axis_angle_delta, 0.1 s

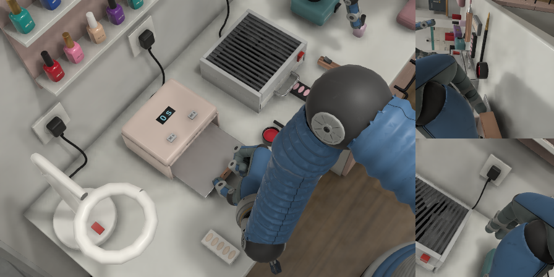R 767 -263 930, 0 0 -100, 100 0 0, 154, tips 26 -17 196, 37 167 199, 7 168 200, -22 168 194. L 711 210 801, 77 -1 -64, -1 100 -2, 32, tips 27 -35 198, 27 -115 200, 11 -70 105, -18 -66 93. Camera 368 609 1978, 33 -33 -88, -78 -63 -6

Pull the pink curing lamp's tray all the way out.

right position: 0.0 0.0 0.0; rotation: -0.37 -0.90 -0.24 0.1; thumb: 0.0 0.0 0.0; middle: 0.0 0.0 0.0; ring: 0.0 0.0 0.0
left position: -3.6 0.0 -0.1; rotation: -0.29 0.85 -0.44 0.3; gripper: 1.7; thumb: 0.1 -0.9 -0.1; index: 0.1 0.9 -0.1; middle: 0.0 -0.1 -0.3; ring: -0.1 -0.2 -0.2
